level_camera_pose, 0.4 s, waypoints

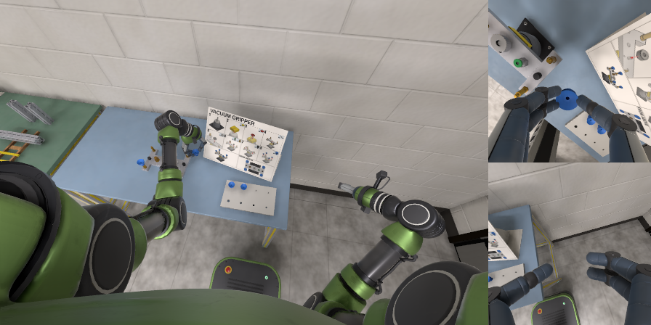R 397 637 277, 23 80 56, 93 -1 -37, 44, tips 0 -31 129, 12 30 131, -12 30 131. L -232 777 540, -4 100 -3, 87 5 49, 23, tips 0 19 144, 12 -20 146, -12 -22 146. Base. Camera 969, 0 85 52, 100 0 0
R599659319523580556593499463044t500500500i500500500m500500500 L442694385496600497587505549023t500500500i500500500m500500500 B500500500

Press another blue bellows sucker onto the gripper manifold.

L427693391496600496578505563008t500475488i500523491m500524490
